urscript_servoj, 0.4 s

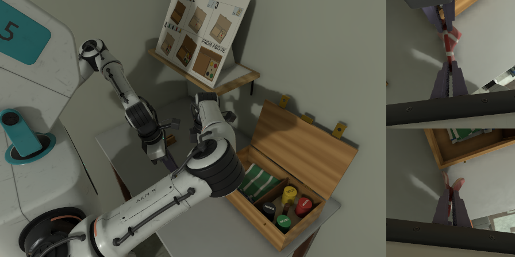R joints 113 15 -115 82 -60 76 85, 480 -48 152, -8 4 -100, -45 -89 0, 9. L joints 113 18 -105 117 90 -68 73, 397 -6 151, 26 -13 -96, -45 -89 0, 7. Torso joints 321. Base. Camera 143 -538 818, 41 65 -64, 82 -58 -5
servoj([1.9639, 0.2564, -2.0021, 1.4303, -1.0451, 1.3284, 1.4806]) # right
rq_move(237) # right
servoj([1.9700, 0.3061, -1.8387, 2.0368, 1.5666, -1.1847, 1.2668]) # left
rq_move(240) # left
set_torso([0.321])
set_base([0.000, 0.000, 0.0000])

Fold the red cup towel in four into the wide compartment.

servoj([2.0515, 0.3649, -2.0533, 1.5217, -1.0041, 1.3109, 1.6880]) # right
rq_move(239) # right
servoj([1.9678, 0.3167, -1.7892, 1.9614, 1.6498, -1.1692, 0.9259]) # left
rq_move(246) # left
